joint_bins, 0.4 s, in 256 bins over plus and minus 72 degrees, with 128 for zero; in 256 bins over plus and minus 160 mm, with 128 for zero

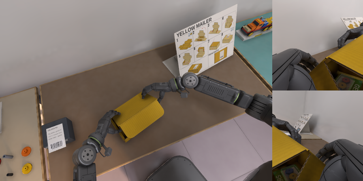R joints 21 36 -34 95 91 -41 -17, 508 -80 122, -8 66 -74, 81 48 34, 56, tips 12 6 105, 18 74 105, 3 75 105, -10 74 102, -23 71 92. L joints 19 37 -30 94 93 -43 -20, 509 100 120, -7 -67 -74, -81 47 -34, 61, tips 13 -2 105, 18 -76 105, 4 -76 105, -11 -76 102, -23 -76 91. Torso joints 773. Base. Camera 296 134 793, 39 -25 -89, -59 -81 -3

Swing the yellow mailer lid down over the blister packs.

145 136 120 138 113 108 155 204 127 122 128 128 134 128 128 133 128 128 133 128 128 133 127 127 129 129 128 129 127 127 130 128 124 128 128 131 128 128 129 128 128 129 128 128 133 129 128 128 128 128
